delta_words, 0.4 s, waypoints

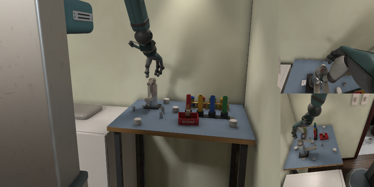R 56 205 1230, -17 96 22, 76 -2 65, 49, tips 15 15 124, 21 78 126, 4 79 125. Base. Camera 1231, -1 24 97, 100 3 0

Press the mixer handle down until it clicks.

R right 1 down 2 away 1 tipnear 3 ccw 4 tipright 2 close 12t500506500i500494500m500494500 B500500500
